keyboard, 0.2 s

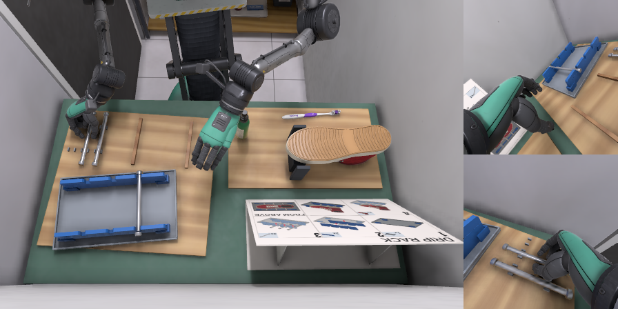R -415 886 401, -2 90 -44, -100 0 5, 10, tips 15 29 125, 15 65 126, 7 43 74, -10 40 66, -21 39 60. L -48 766 309, -20 97 -16, 43 24 87, 75, tips 15 -2 125, 21 -92 126, 4 -92 126, -12 -92 122, -27 -90 109. Base. Camera 911, 2 93 36, 100 -3 0

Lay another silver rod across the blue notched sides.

R> x8 thumb 0 2 0 index 1 -3 0
